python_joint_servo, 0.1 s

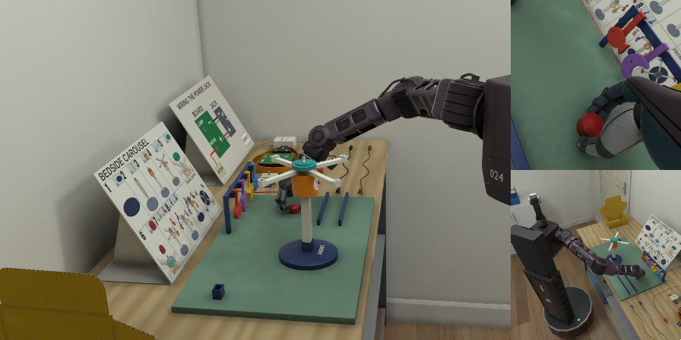R joints 107 115 -132 70 126 -35 -55, 218 -636 29, 0 0 -100, 98 -18 0, 29, tips 13 18 104, 20 59 105, 5 59 105, -8 34 56, -17 33 50. Torso joints 629. Base. Camera 1028 799 730, -41 -85 -34, -88 46 -7
arm.servo_j([1.874, 2.007, -2.311, 1.226, 2.197, -0.606, -0.966])
arm.gripper.move(0.029)
arm.move_thumb(0.013, 0.018, 0.104)
arm.move_index(0.020, 0.059, 0.105)
arm.move_middle(0.005, 0.059, 0.105)
arm.move_ring(-0.008, 0.034, 0.056)
arm.move_little(-0.017, 0.033, 0.050)
torso.move(0.629)
base.move(0.000, 0.000, 0.000)

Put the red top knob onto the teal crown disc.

arm.servo_j([1.869, 2.009, -2.306, 1.231, 2.195, -0.605, -0.963])
arm.gripper.move(0.021)
arm.move_thumb(0.013, 0.022, 0.104)
arm.move_index(0.020, 0.054, 0.105)
arm.move_middle(0.005, 0.054, 0.105)
arm.move_ring(-0.009, 0.034, 0.056)
